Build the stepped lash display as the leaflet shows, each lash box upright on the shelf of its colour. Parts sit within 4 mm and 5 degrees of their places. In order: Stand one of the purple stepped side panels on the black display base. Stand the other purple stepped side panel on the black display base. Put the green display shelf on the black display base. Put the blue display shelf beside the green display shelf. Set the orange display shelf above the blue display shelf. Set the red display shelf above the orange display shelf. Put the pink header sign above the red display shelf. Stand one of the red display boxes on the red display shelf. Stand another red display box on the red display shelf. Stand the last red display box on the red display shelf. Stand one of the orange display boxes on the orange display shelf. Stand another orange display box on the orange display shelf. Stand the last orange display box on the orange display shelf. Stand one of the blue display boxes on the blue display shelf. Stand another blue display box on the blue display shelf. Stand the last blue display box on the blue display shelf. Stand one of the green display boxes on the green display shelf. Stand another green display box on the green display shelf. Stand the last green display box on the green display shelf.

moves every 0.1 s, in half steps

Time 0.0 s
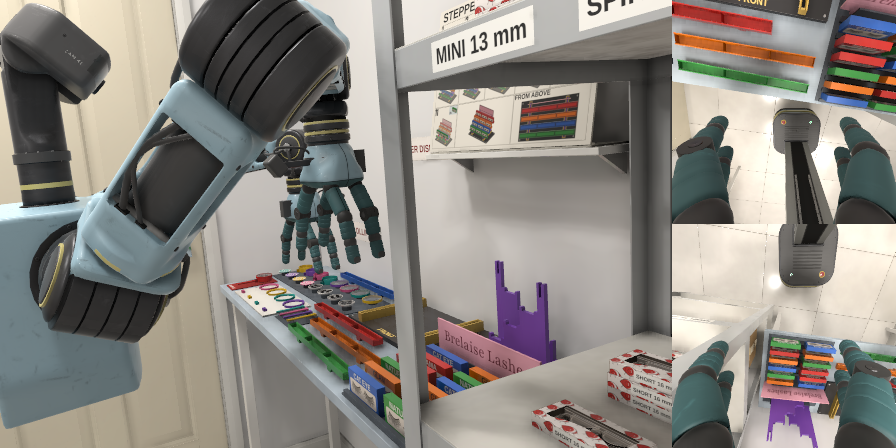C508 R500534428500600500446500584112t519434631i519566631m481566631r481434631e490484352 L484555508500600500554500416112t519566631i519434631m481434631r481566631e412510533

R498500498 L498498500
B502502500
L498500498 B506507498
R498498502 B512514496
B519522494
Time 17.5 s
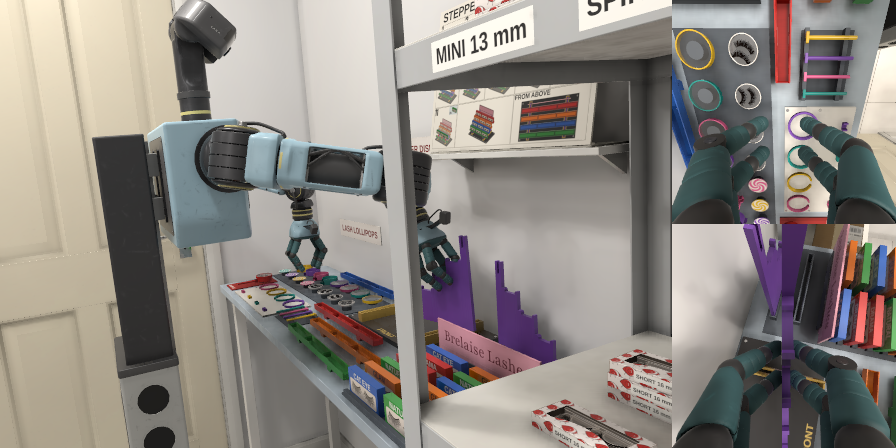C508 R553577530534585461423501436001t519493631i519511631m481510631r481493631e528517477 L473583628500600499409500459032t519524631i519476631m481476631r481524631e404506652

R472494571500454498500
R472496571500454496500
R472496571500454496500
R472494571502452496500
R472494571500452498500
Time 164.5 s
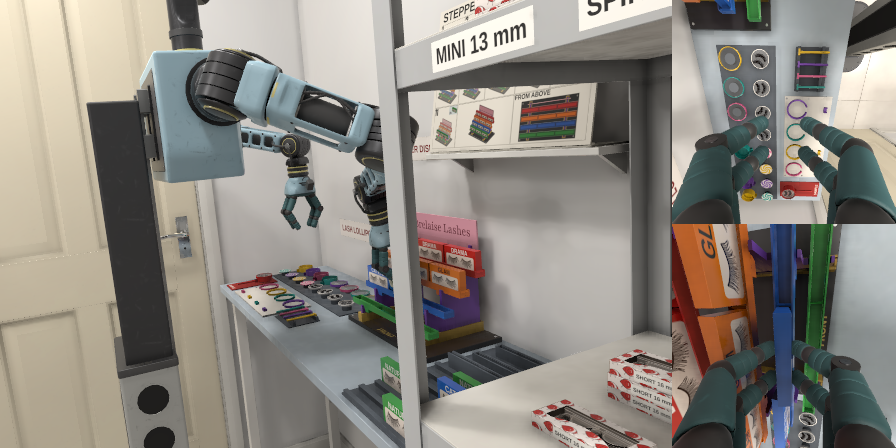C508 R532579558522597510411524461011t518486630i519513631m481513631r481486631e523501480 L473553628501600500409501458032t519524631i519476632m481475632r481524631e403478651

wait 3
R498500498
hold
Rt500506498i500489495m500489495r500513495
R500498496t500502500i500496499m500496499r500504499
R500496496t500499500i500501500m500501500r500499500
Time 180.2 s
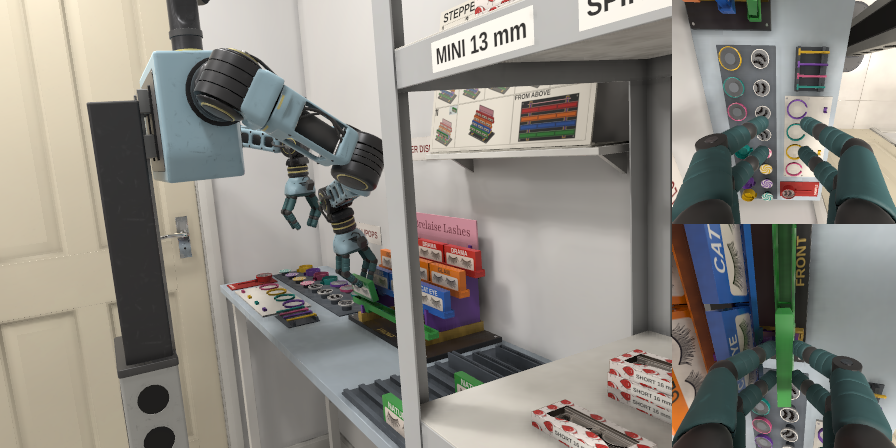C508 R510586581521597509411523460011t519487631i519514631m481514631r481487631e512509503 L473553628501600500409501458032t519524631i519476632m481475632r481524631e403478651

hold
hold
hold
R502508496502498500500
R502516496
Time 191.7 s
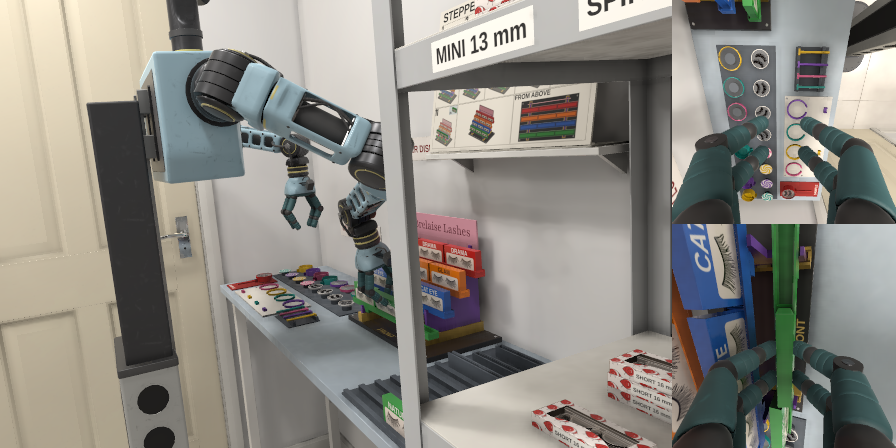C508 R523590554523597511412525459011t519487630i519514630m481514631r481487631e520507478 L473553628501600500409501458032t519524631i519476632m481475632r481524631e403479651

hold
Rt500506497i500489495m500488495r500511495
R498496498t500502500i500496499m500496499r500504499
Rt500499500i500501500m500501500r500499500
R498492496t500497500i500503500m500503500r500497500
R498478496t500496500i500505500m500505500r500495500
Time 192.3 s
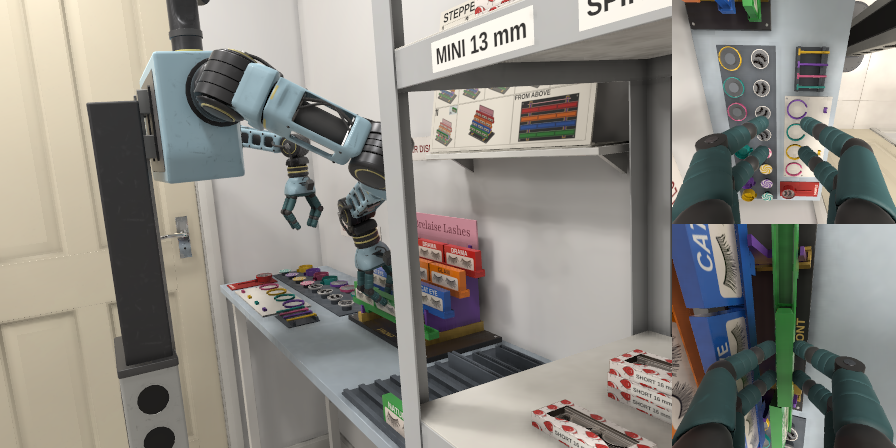C508 R522589554523597511412525459016t519485631i519517631m481516631r481484631e520507478 L473553628501600500409501458032t519524631i519476632m481475632r481524631e403479651

R495464492
R476460472t500497500i500502500
R455466446500500502500t500498500i500501500r500498500
R454480414498500504500t500498500m500501500e504482429
R469492390497500506500e500476412
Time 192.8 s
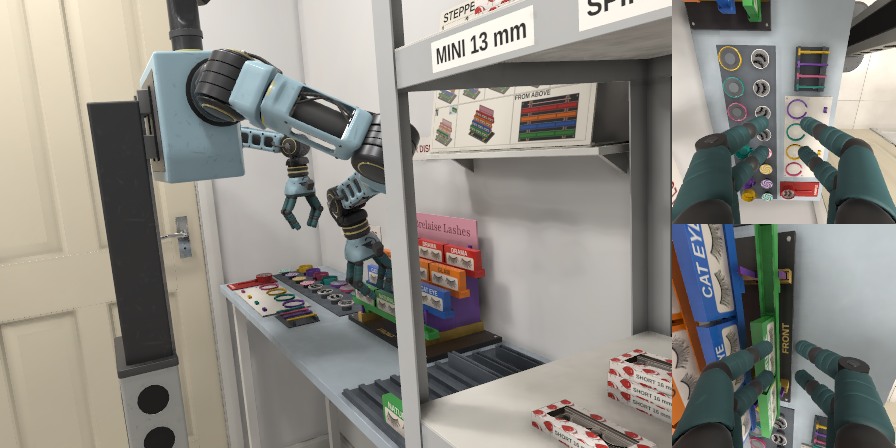C508 R516583544522597511412524459023t519481631i519520631m481520631r481480631e521504470 L473553628501600500409501458032t519524631i519476632m481475632r481524631e403479651

R487502375497500506500
R499506368495500508500
R507508367495500508500
R507508367495500508500m500498500r500501500
R507508367495500508500m500499500r500500501
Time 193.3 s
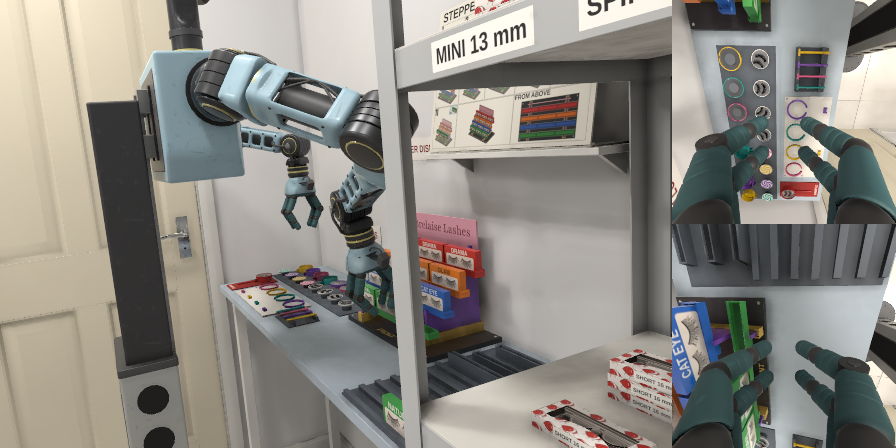C508 R516584516516598508411518458023t519480631i519520631m481520631r481480631e517497446 L474553628501600500409501458032t519524631i519476632m481475632r481524631e403478651

R507508367495502508500r500500501
R507510367495502508500r500499500
R507510369495500508500m500499500r500501499
R507508369497500508500t500501500m500501500
R507506369497500508500m500501500
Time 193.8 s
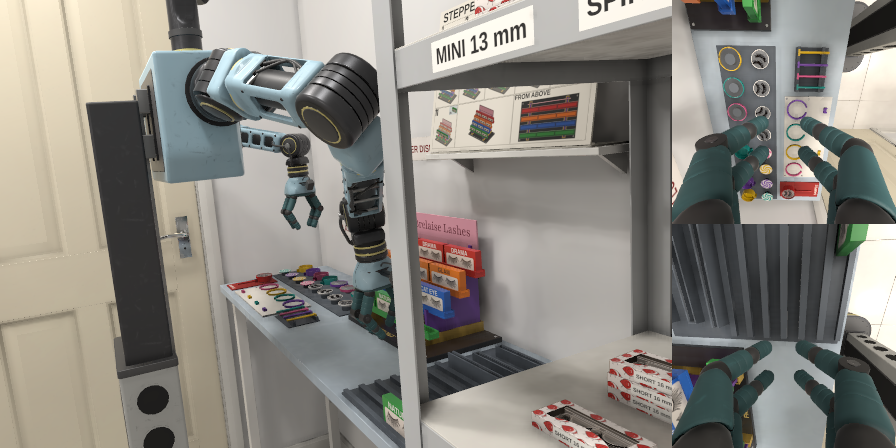C508 R517586488510599505410511458023t519480631i519520631m481519631r481481631e505487426 L474553628501600500409501458032t519524631i519476632m481475632r481524631e403479651

R507506369495500508500m500501500
R505508369495500508500m500499500
R507508369495500508500t500503499i500495499m500493498r500505499
R507508369495502506500t500499500i500501500m500499500r500499500
R507510371495502506500t500500501i500500501r500499500
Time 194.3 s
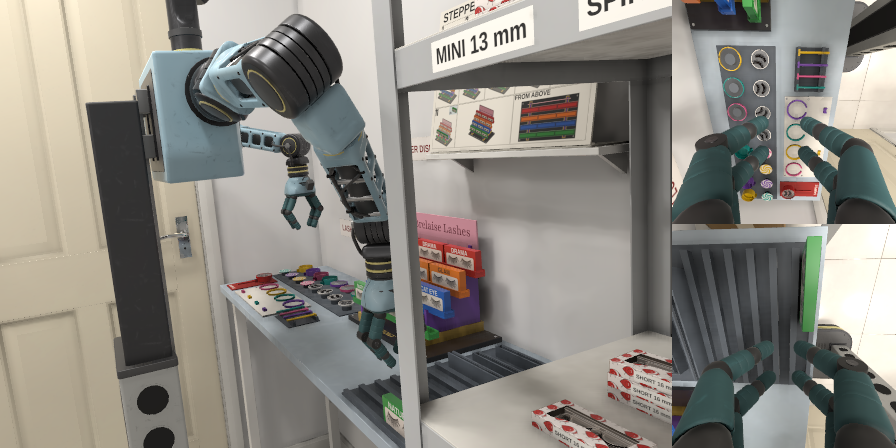C508 R518588460503600502409504458020t519482630i519518630m481517630r481483630e491477415 L474553628501600500409501458032t519524631i519476632m481475632r481524631e403479651

R506512377497500506500t500499500i500500501m500501500r500500501
R505520399497500506500t500500501m500501500r500499500
R504528425
R503532460r500499500
R498528482
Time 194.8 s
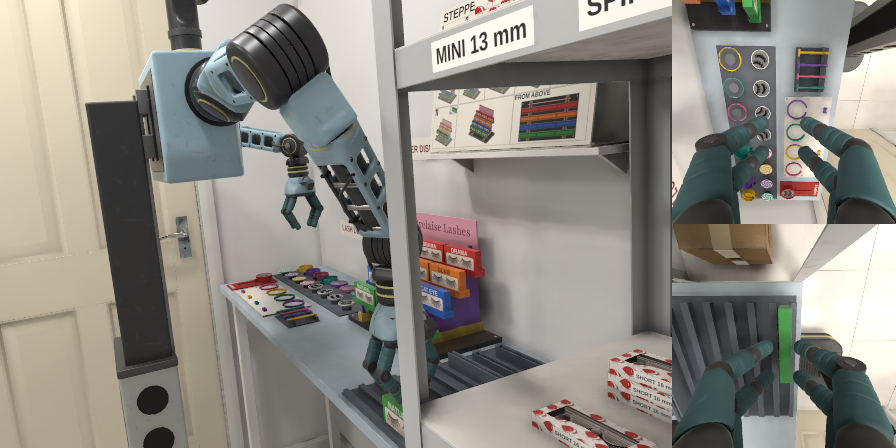C508 R519593442500600501409500458021t519481632i519518631m481518631r481481631e487474413 L474553627501600500409501458032t519524631i519476632m481475632r481524631e403479651

R498518496i500501500
hold
Rt500500499
hold
hold
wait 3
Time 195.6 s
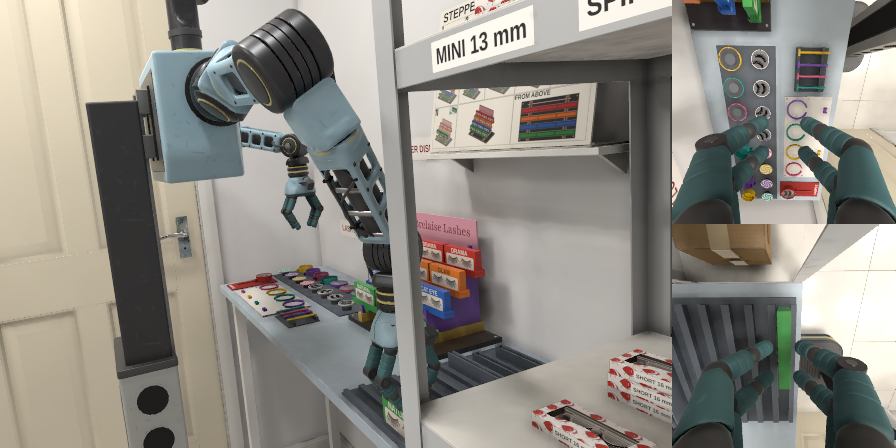C508 R519595442500600500409500458021t519481631i519519631m481518631r481481631e489475413 L474553627501600500409501458032t519524631i519476632m481475632r481524631e403479651

R498500502
hold
hold
R498498500
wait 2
R498516500
R496532498
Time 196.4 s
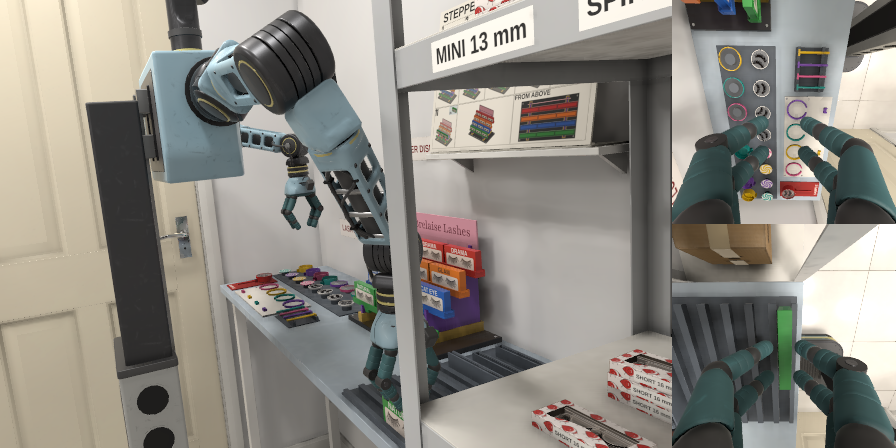C508 R519596442500600500409500458021t519481631i519519631m481518631r481481631e489476414 L474553627501600500409501458032t519524631i519476632m481475632r481524631e403479651

R496538498
R498532498t500504500i500494499m500496500r500504500
R498520500i500494499
R498510500t500504500i500495500r500504500
R498504500t500504500i500496500m500496500r500504500
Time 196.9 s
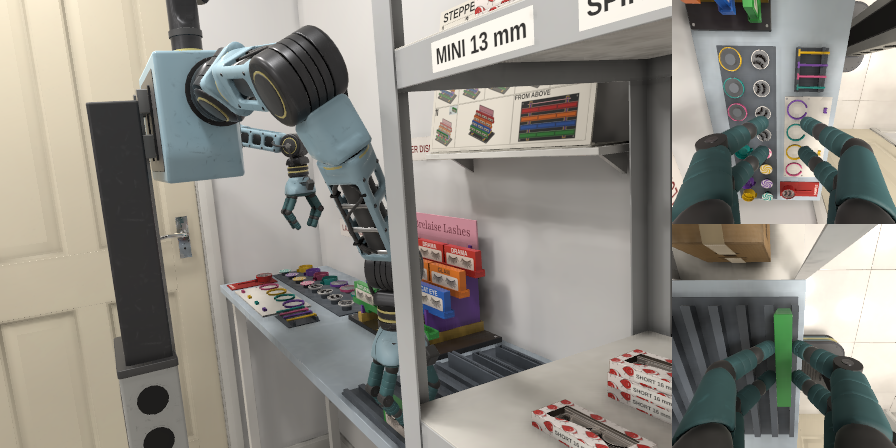C508 R519602442500600500409500458014t519485631i519515631m481515631r481484631e492480416 L474553627501600500409501458032t519524631i519476632m481475632r481524631e403479651

R498500500t500501500i500499500m500499500r500501500
R498480500t500504498i500493497m500493497r500507497
R498458500t500508497i500486494m500487495r500512495
R498430500t500510495i500483492m500484493r500516493e458462478
R498416502t500509496i500484493m500485494r500515494e446460475 Le500504498
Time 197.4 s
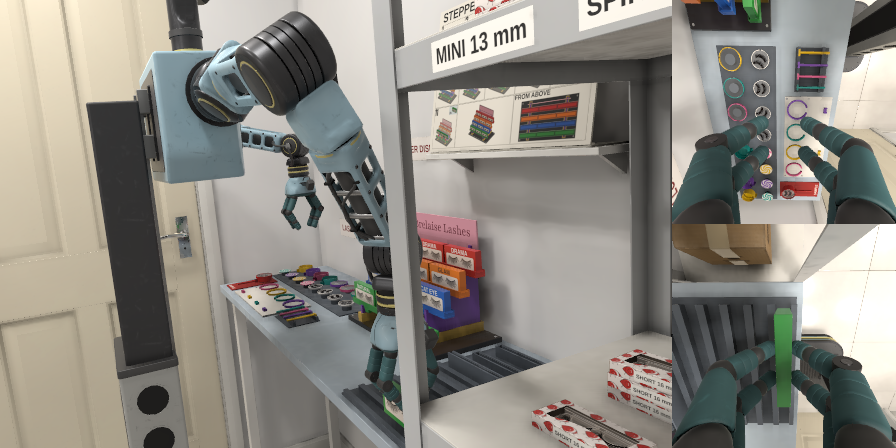C508 R519594442500600500409500458011t519486630i519513630m481513630r481486630e489476414 L474553627500600500409501458032t519524631i519476632m481475632r481524631e403479651

R500414520i500485494e446466477
R502422544502500498500r500514494
R505448578504500496500
R511472603503500492500
R512490621505500490500
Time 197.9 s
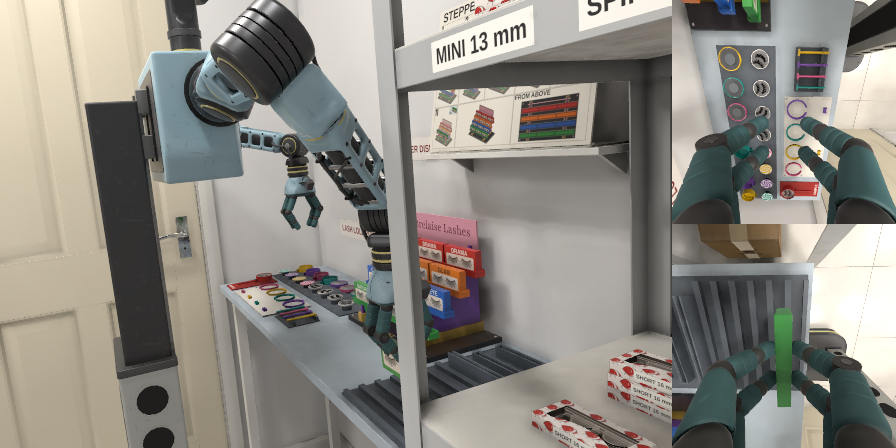C508 R521582455504600501409504458011t519486630i519513630m481513630r481486630e484473411 L473553627501600500409501458032t519524631i519476632m481475632r481524631e403479651

R513496627505500490500
R511496628507500489500
R509496628507500489500
R509496628507500489500
R509496628505500490500
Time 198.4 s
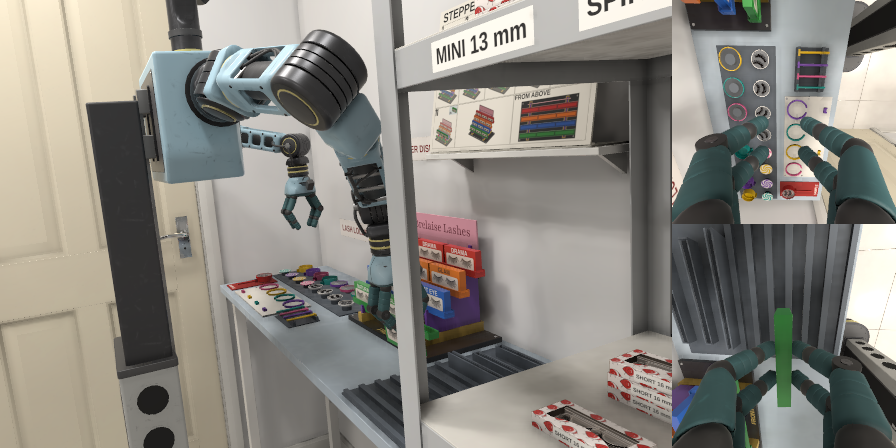C508 R524581483511599505410512459011t519486630i519513630m481513630r481486630e498481419 L474553627501600500409501458032t519524631i519476632m481475632r481524631e403479651

R511496628505500490500e574544572
R513496627507500489500e571540578
R513496627507500489500e568538587
R515496625505500490500
R523498623505500490500
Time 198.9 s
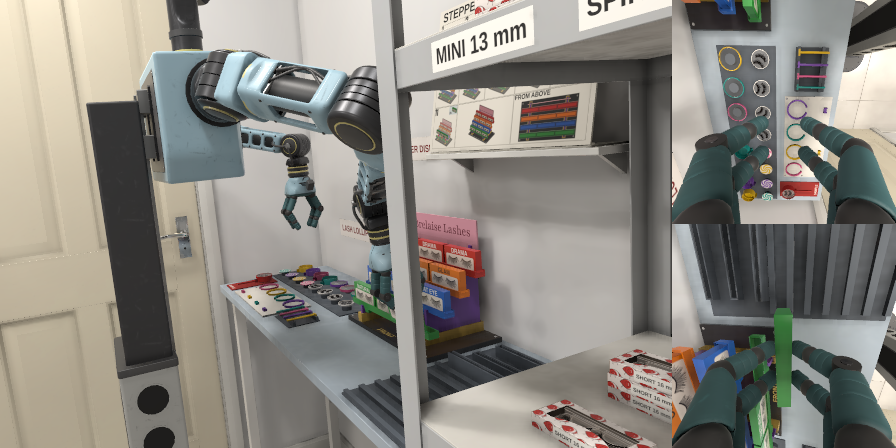C508 R528581511519598508411521459011t519486630i519513630m481513630r481486630e514490436 L474553628501600500409501458032t519524631i519476632m481475632r481524631e403479651

R530502614
R532512594
R528520566
R517526537
R507524513
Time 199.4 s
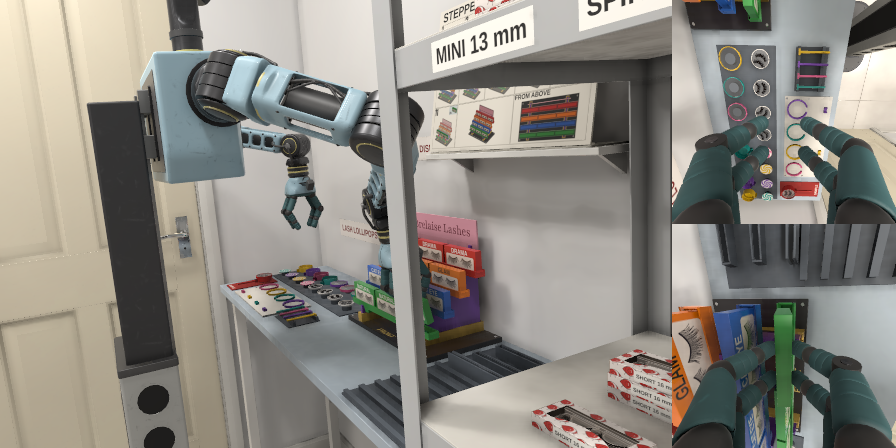C508 R534584528521597509411523460011t519486630i519513630m481513630r481486630e521497453 L474553628501600500409501458032t519524631i519476632m481475632r481524631e403479651

R500516500
R498508496
hold
hold
hold
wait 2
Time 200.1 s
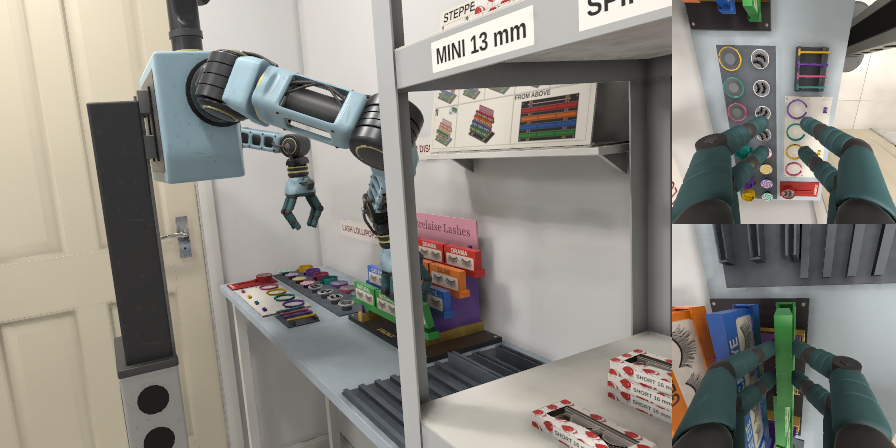C508 R534586528521597510412523460011t519486630i519513630m481513630r481486630e521498454 L473553628501600500409501458032t519524631i519476632m481475632r481524631e403479651

hold
R498498496
hold
hold
R500500498
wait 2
R498508498
R500516498
R500522498
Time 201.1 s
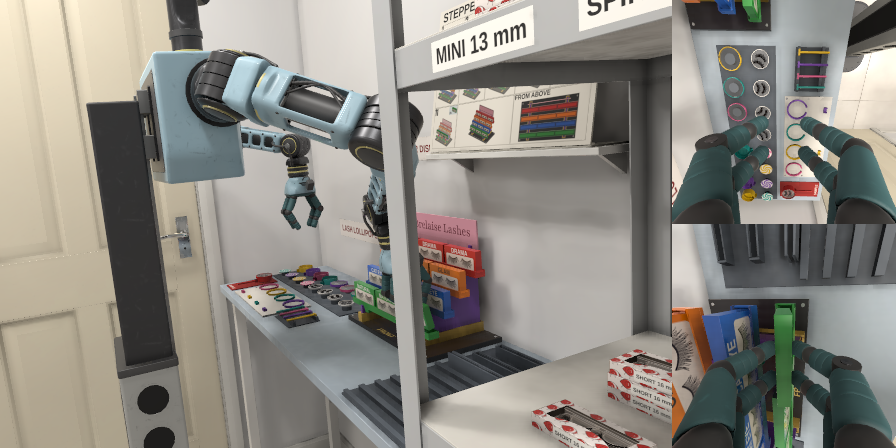C508 R534587527521597510412523460011t519486630i519513630m481513630r481486630e520498454 L474553628501600500409501458032t519524631i519476632m481475632r481524631e403479651

R500520498
R498512498502500500500
R498506498
Rt500508497i500485493
hold
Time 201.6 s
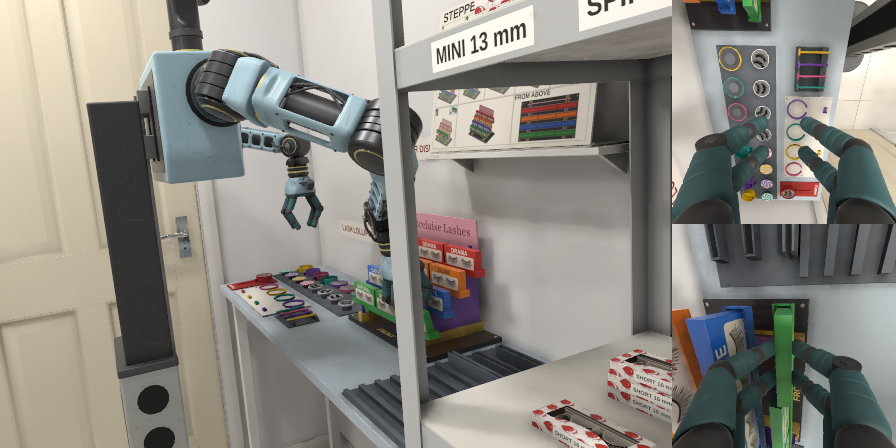C508 R534590527521597510412523460011t519486630i519513630m481513630r481486630e520500454 L473553628501600500409501458032t519524631i519476632m481475632r481524631e403479651

hold
Rt500504499i500492497m500492497r500507497
R500496498t500501500i500501500m500501500r500501500
Rt500498500i500502500m500502500r500498500
R498492498t500496500i500504500m500504500r500496500
R498480498
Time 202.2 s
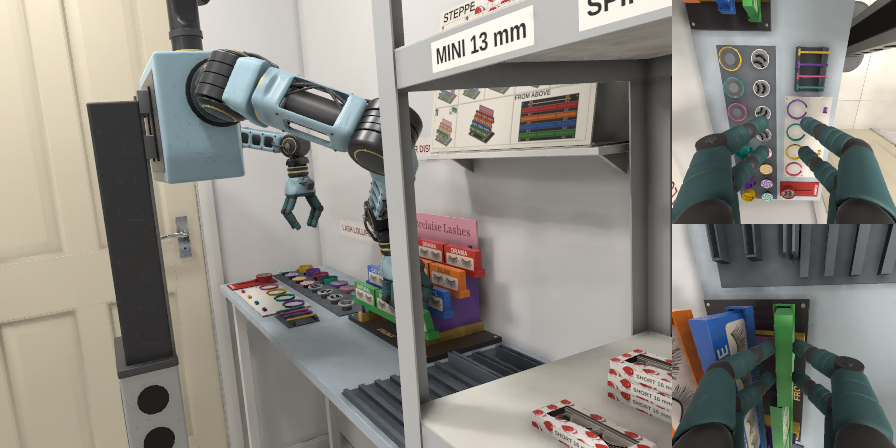C508 R535589527521597510412524460016t519484630i519516631m481516631r481484631e520499454 L474553628501600500409501458032t519524631i519476632m481475632r481524631e403479651

R494466495e505480492
R474460476i500503500m500503500r500498500
R454462454t500496500i500505500m500505500r500496500
R448468428496500504500r500496500
R456472411495500508500t500494500i500506500m500506500r500494500
